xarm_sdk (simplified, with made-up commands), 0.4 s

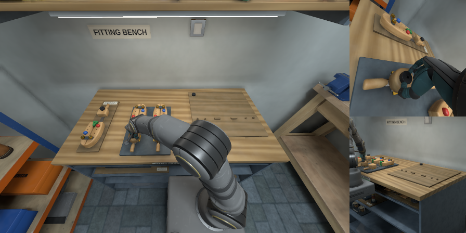R 367 385 55, -1 0 -100, 67 74 -1, 14, tips 14 20 91, 14 56 92, 6 37 54. Base. Head 0 49. Camera 17 159 624, 65 0 -76, 0 -100 0
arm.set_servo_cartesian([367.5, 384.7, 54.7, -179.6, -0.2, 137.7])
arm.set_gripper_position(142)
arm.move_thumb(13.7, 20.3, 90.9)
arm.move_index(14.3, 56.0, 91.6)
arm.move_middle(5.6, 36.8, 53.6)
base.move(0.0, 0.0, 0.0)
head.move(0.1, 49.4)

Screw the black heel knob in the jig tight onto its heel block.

arm.set_servo_cartesian([366.4, 385.2, 54.1, -179.7, 0.1, 95.1])
arm.set_gripper_position(0)
arm.move_thumb(14.4, 27.9, 87.7)
arm.move_index(15.7, 46.8, 88.1)
arm.move_middle(5.6, 37.3, 53.1)
base.move(0.0, -0.1, 0.0)
